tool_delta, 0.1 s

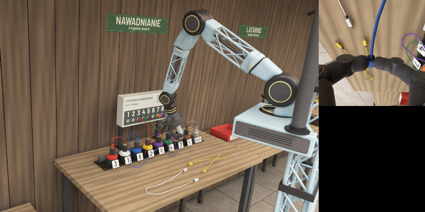R 163 687 1699, 29 95 11, -50 5 86, 7, tips 0 -17 158, 30 126 156, 0 13 160, -30 126 155. Camera 868, 2 28 96, 100 -8 0

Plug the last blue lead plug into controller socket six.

R485516450487507463493t500517488i500500500m500471481r500500500
